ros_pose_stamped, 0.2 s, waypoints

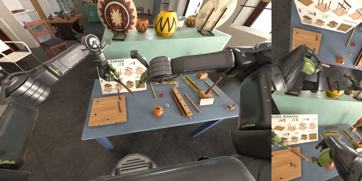R 464 -87 1071, 16 42 -89, 84 -53 -10, 18, tips 15 23 124, 15 71 126, 6 43 74, -10 40 66, -21 40 59. L 524 36 1062, -50 -66 -56, -39 -41 83, 9, tips 15 -30 124, 16 -64 125, 6 -45 63, -10 -43 56, -21 -40 53. Base. Head -8 48. Camera 103 -12 1419, 66 -9 -74, -14 -99 0
right_pose: {position: {x: 0.4637, y: -0.0872, z: 1.0714}, orientation: {x: -0.858, y: -0.459, z: -0.174, w: 0.152}}
right_gripper: {position: 0.0185}
right_thumb: {thumb_x: 0.0150, thumb_y: 0.0234, thumb_z: 0.1241}
right_index: {index_x: 0.0154, index_y: 0.0706, index_z: 0.1256}
right_middle: {middle_x: 0.0064, middle_y: 0.0431, middle_z: 0.0737}
right_ring: {ring_x: -0.0098, ring_y: 0.0400, ring_z: 0.0660}
right_little: {little_x: -0.0213, little_y: 0.0395, little_z: 0.0593}
left_pose: {position: {x: 0.5237, y: 0.0356, z: 1.0616}, orientation: {x: 0.828, y: -0.306, z: -0.133, w: 0.451}}
left_gripper: {position: 0.0095}
left_thumb: {thumb_x: 0.0150, thumb_y: -0.0298, thumb_z: 0.1238}
left_index: {index_x: 0.0160, index_y: -0.0635, index_z: 0.1251}
left_middle: {middle_x: 0.0063, middle_y: -0.0450, middle_z: 0.0627}
left_ring: {ring_x: -0.0101, ring_y: -0.0430, ring_z: 0.0563}
left_little: {little_x: -0.0209, little_y: -0.0395, little_z: 0.0526}
base: {forward: 0.0000, left: 0.0000, turn_left: 0.000}
head: {pan: -0.140, tilt: 0.832}

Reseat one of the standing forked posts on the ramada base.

right_pose: {position: {x: 0.4637, y: -0.0873, z: 1.0713}, orientation: {x: -0.858, y: -0.459, z: -0.174, w: 0.152}}
right_gripper: {position: 0.0183}
right_thumb: {thumb_x: 0.0149, thumb_y: 0.0235, thumb_z: 0.1241}
right_index: {index_x: 0.0154, index_y: 0.0711, index_z: 0.1250}
right_middle: {middle_x: 0.0064, middle_y: 0.0436, middle_z: 0.0742}
right_ring: {ring_x: -0.0098, ring_y: 0.0401, ring_z: 0.0662}
right_little: {little_x: -0.0210, little_y: 0.0395, little_z: 0.0593}
left_pose: {position: {x: 0.5394, y: 0.0754, z: 1.0829}, orientation: {x: 0.836, y: -0.361, z: -0.136, w: 0.390}}
left_gripper: {position: 0.0000}
left_thumb: {thumb_x: 0.0164, thumb_y: -0.0445, thumb_z: 0.1193}
left_index: {index_x: 0.0182, index_y: -0.0474, index_z: 0.1200}
left_middle: {middle_x: 0.0063, middle_y: -0.0449, middle_z: 0.0628}
left_ring: {ring_x: -0.0102, ring_y: -0.0434, ring_z: 0.0558}
left_little: {little_x: -0.0205, little_y: -0.0399, little_z: 0.0526}
base: {forward: 0.0000, left: -0.0001, turn_left: 0.000}
